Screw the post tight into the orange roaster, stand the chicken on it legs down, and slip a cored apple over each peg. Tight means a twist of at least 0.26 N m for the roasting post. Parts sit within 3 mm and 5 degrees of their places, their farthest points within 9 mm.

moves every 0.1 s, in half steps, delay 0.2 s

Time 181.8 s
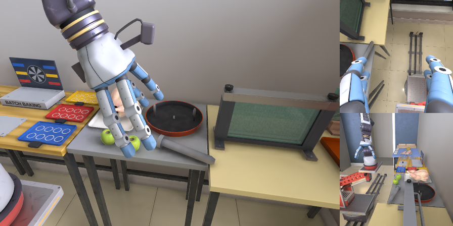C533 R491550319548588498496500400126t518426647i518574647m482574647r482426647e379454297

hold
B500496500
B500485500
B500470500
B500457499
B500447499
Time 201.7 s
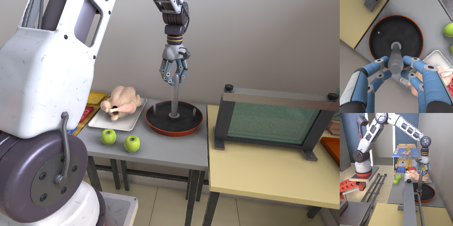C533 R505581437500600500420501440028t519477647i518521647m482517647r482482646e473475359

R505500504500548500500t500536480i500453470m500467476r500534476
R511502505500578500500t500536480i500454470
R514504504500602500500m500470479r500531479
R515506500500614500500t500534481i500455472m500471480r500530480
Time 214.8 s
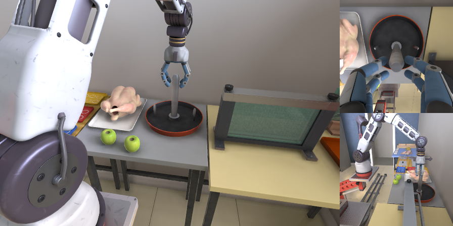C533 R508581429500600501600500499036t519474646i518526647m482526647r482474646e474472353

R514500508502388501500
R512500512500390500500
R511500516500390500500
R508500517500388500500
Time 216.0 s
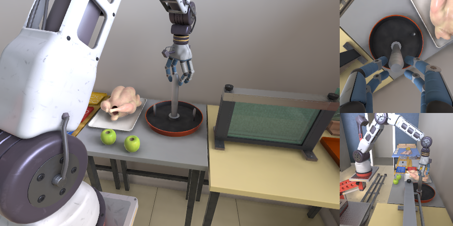C533 R510581437500600500422500562036t519474646i518526647m482526647r482474646e476476359

R484500502501388498500
R484500497500388500500
R483502495500388500500
R484500491500392500500
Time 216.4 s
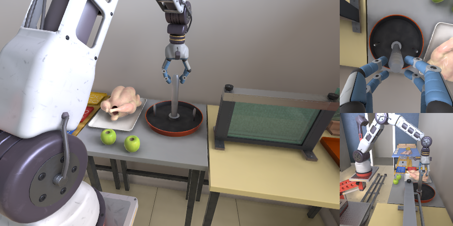C533 R507581438501600501401501485036t519474646i518526647m482526647r482474646e475476359

R489498491500406500500
R492500492500428500500
R495502496500460500500
R499500497500486500500
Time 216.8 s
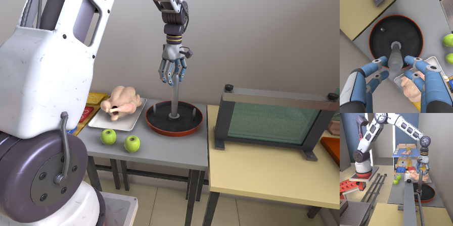C533 R504581436500600501437501422036t519474646i518526647m482526647r482474646e473475358

hold
hold
Rt500501500i500498500m500498500r500501501
Rt500505500i500495500m500494500r500504501
Rt500508500i500492500r500508500
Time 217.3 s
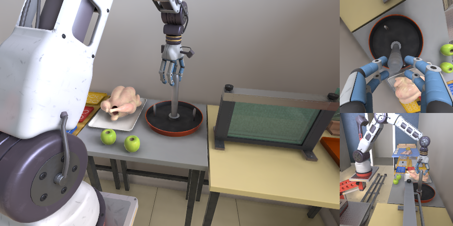C533 R504581436500600501446501416036t519474646i518526647m482526647r482474646e473474358

R501500503500504500500t500505500i500495500m500494500r500506500
R503500503500522500500t500499500i500495500m500494500r500506500
R505502504500546500500t500507498i500491497m500491497r500508497
R508504508500578500500t500521492i500472488m500474488r500526488
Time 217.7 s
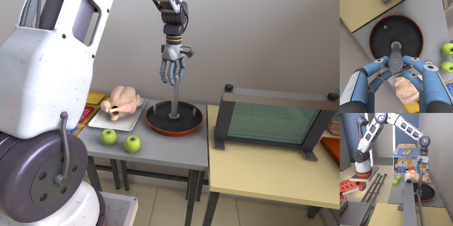C533 R504581436500600501444501417027t519478647i518521647m482520647r482481647e473474358

R513506510500600500500t500532484i500459475m500463476r500538476
R515508506500610500500t500525488i500466482m500477487r500523487
R515510505500614500500t500523490i500467484m500483491r500517491
R517512501500614500500t500526488i500463480m500480488r500521488
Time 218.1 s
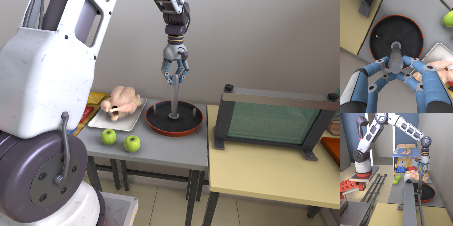C533 R506581437500600501411501454023t519480646i518519646m482505641r482495641e474476359

R517516497500614500500t500529485i500459476m500475484r500525484
R514518493500614500500t500532483i500456472m500472480r500528480
R514520489502614501500t500533482i500454470m500470479r500530479
R513520486502614501500
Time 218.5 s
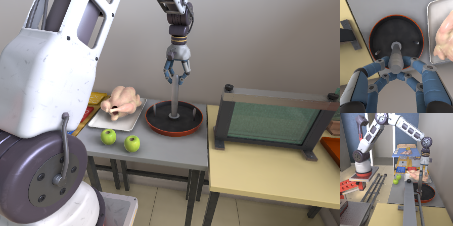C533 R510582437501600500411501545022t519481646i518519646m482505641r482495641e475477360

R509518484500614500500t500533482r500529479
R505518483500614500500
R502518481500614500500
R499518482500614500500
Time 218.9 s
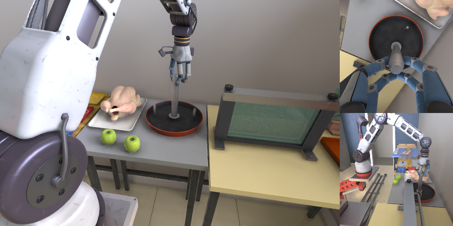C533 R512582435500600500474500597022t519481645i518519645m482505641r482496641e477476358

R496518481498612499500
R493518482498614499500
R489518484498614499500
R486518487498614499500
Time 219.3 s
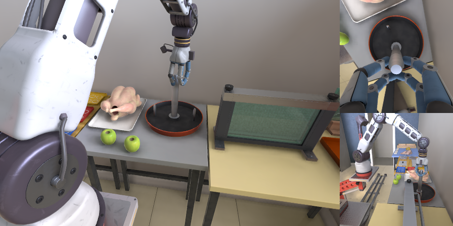C533 R511582431499600501554499584022t519481645i518519645m482505641r482496641e476474356

R483518488496614498500
R482518492496614498500
R482518496497612501500
R483518499497612501500
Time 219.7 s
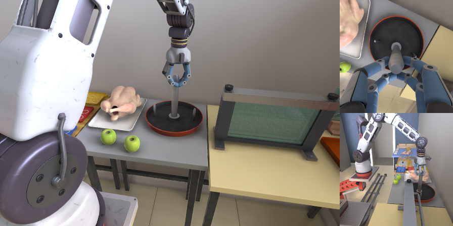C533 R508582429500600502599499515022t519481645i518519645m482505641r482496641e475472354

R481518503496614500500
R484518506497614503500
R485518509497614503500
R489518510497614503500
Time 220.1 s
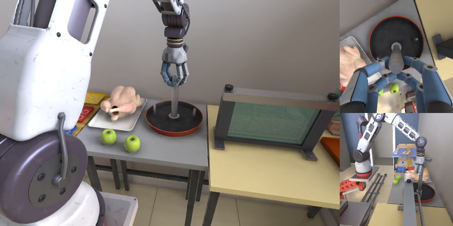C533 R505582430501600502578500437022t519481645i518519645m482505641r482496641e473472354

R492518514497610503500
R495518511498594504500
R496516509499574502500
R496516505499542502500
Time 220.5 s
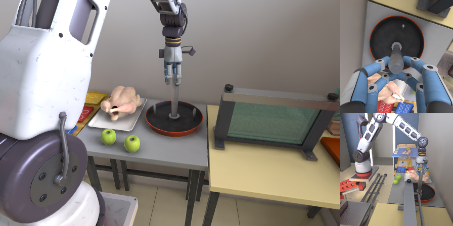C533 R504582433501600501517501401022t519481645i518519645m482505641r482496641e472473356

hold
R496516498498502504500
hold
hold
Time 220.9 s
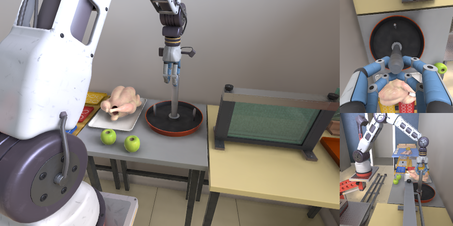C533 R504582434502600501482502402022t519481645i518519645m482505641r482496641e472474357

R496512498t500526488i500463481m500477485r500523485
R496508498t500509497i500486496m500491496r500509496
R498504499t500499500i500499500m500500501r500500501
R498500499499498502500i500501500m500501500r500499500
R498500499499494502500
R498500499499488502500t500500499m500500499r500500499
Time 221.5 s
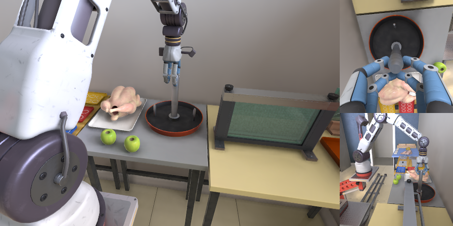C533 R504582434501600501481501402026t519478646i518520646m482507642r482494642e472474357

R498498495500466500500t500498500i500502500m500502500r500498500
R500494491500442500500t500495500i500505500m500509502r500491502
R501494487500414500500t499493500i500506500m500514503r500485503
R506500485500392500500t499496501i500503501m500514504r500485504
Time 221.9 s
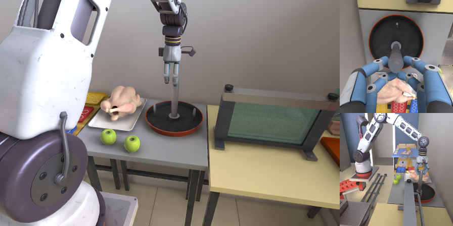C533 R503581433501600500499500400030t519476646i518522646m482509642r482492642e472474357

R509500484500382500500t500499501m500510503r500489503
R513500486500380500500t500502501m500506502
R514500489500380500500r500497501
R516500494500380500500m500502500r500498500
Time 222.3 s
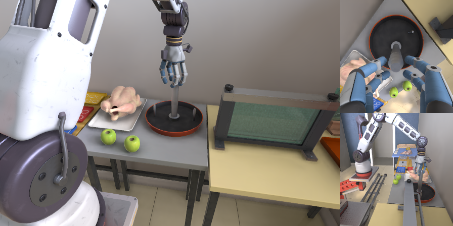C533 R505581430501600500570500429039t518472647i518526647m482524646r482476646e472472354

R517500497500380500500t500501500
R520500500500380500500
R517500505500380500500
R516500509500380500500
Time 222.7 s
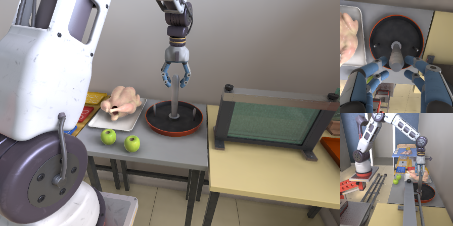C533 R508581429500600501600500498037t518473647i518526647m482526647r482474647e474472354

R512500512500380500500
R511500514500380500500
R508500517501380498500
R503500517501380498500
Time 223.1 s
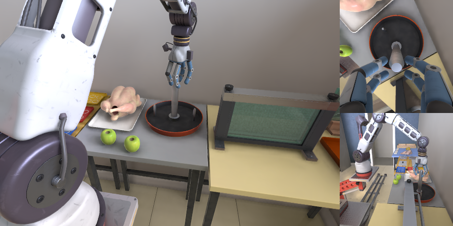C533 R511581431500600501556500583036t518474647i518526647m482526647r482474646e476473355

R498500519500380500500
R496502518500382500500
R493502516500382500500
R489500515500380500500
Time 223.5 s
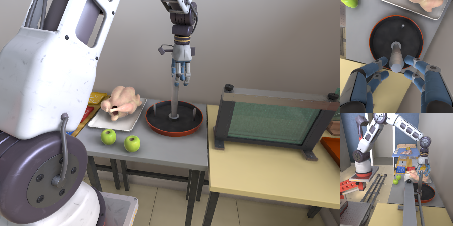C533 R512581434500600501482499598036t518474647i518526647m482526647r482474646e476475357

R484500511500380500500
R483500508501380498500
R483500503501380498500
R482500501500380500500
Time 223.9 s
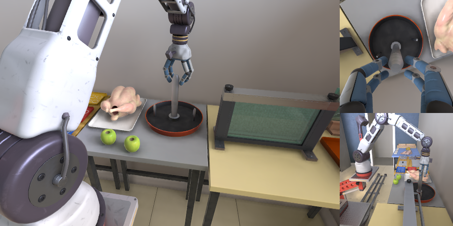C533 R509581438500600501408500539036t518474647i518526647m482526647r482474646e476477359

R482498496500380500500
R484500493500384500500
R489500491500402500500
R492500492500426500500
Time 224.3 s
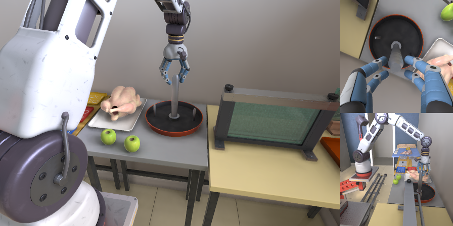C533 R506581438500600501407500463036t518474647i518526647m482526647r482474646e474476359

R495500496501458498500
hold
R500500500500498500500
hold
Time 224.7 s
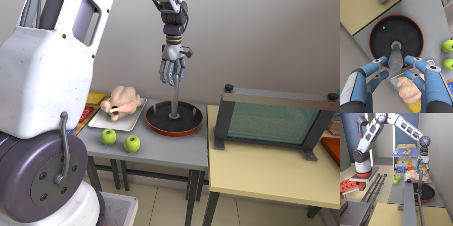C533 R504581436500600501440501420036t518474647i518526647m482526647r482474646e473475358

hold
Rt500502500i500498500m500498500r500501500
Rt500506500i500494500m500495500r500505500
R500500500500502500500m500492500r500508500
Rt500505500i500494500m500495500r500505500
Rt500500499i500494500m500495500r500505500
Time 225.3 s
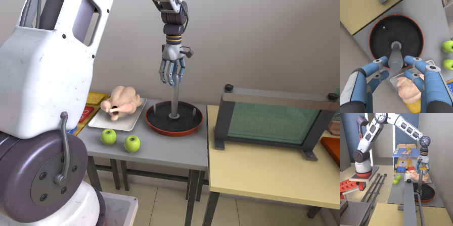C533 R504581436500600501441501419034t518475647i518525647m482525647r482474646e473475358

R500502500t500502499i500498499m500498500r500502500
R500504500t500515495i500480492m500482493r500518493
R500508500500504500500t500528487i500464480m500466481r500534481
R504512502500524500500t500536480i500453468m500459471r500541471
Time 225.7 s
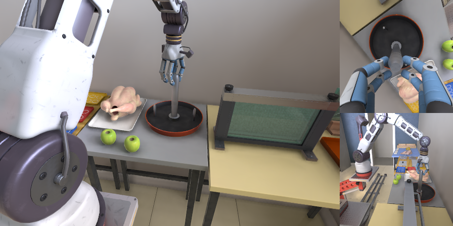C533 R504581436501600501441501420027t518478647i518521648m482518647r482481646e473475358

R505514504500548500500i500454469m500470478r500530478
R508516506499576502500i500454470r500529480
R513518506499600502500m500471479
R515520505499610502500t500533482
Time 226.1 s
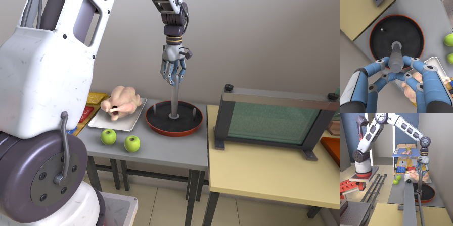C533 R505582437501600501428502431022t518481646i518519646m482505641r482495640e473475359

R515518500499614502500
R517518497501614503500
R516518494502614501500
R513518490500614500500
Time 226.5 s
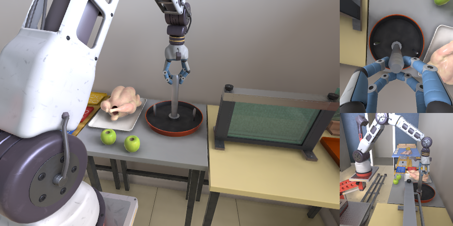C533 R508582438501600500400501500022t518481645i518519646m482505641r482495640e475477360

R512518488500614500500
R511518485502614501500
R507518484502610501500
R499500508500464500500
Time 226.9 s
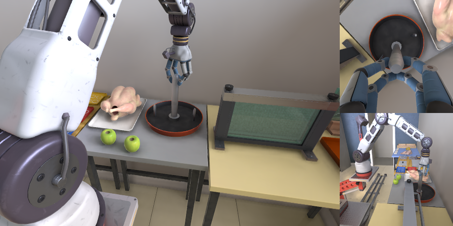C533 R511582436501600500432501574022t517481645i518519645m482505641r482495640e476477359

R496498514
R500498511499444497500
hold
hold
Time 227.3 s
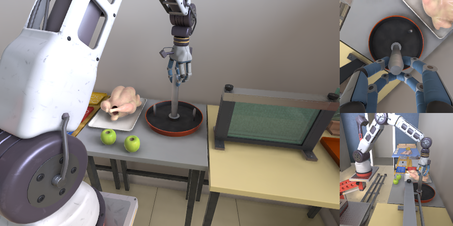C533 R511582436500600500446500584022t518481646i518519645m482505641r482495640e477477359

R504500502
R504502502503500499500
R504506500503510499500t499534481i501455471
R507512499500520500500i501455471
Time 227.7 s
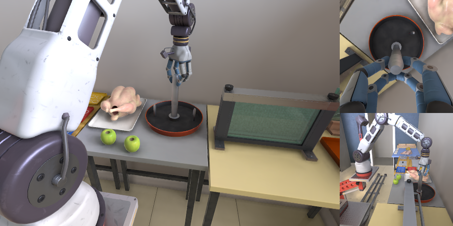C533 R511582436500600500436501577022t519481646i518519645m482505641r482495640e476477359

R507518499500524500500i502455471
R507522499501526498500i502454471
R506522496501528498500
R507522499501528498500
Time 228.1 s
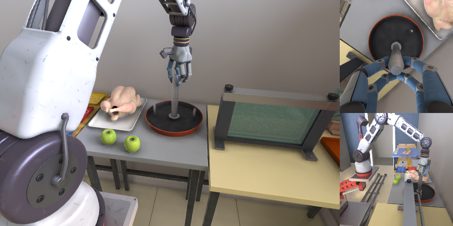C533 R511582436500600501446500584022t518481645i518519645m482505641r482495640e477477359

R507522499501522498500
R507520499499514497500
R506520501499510497500
R506520501501510498500
